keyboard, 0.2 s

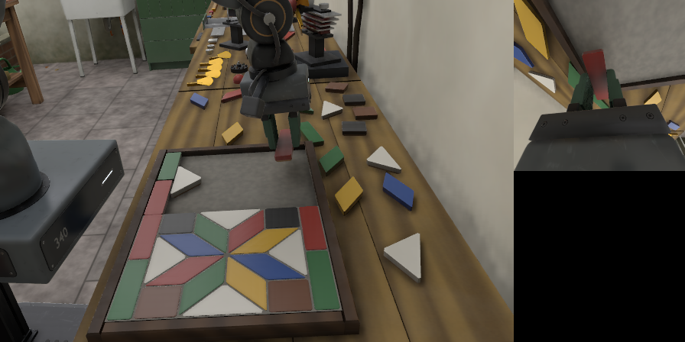R 25 305 634, 12 99 0, -98 12 15, 25. Camera 365, -3 50 87, 100 6 0

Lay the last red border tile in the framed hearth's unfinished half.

> d9 f5 s35 k1 q4 l1 x6
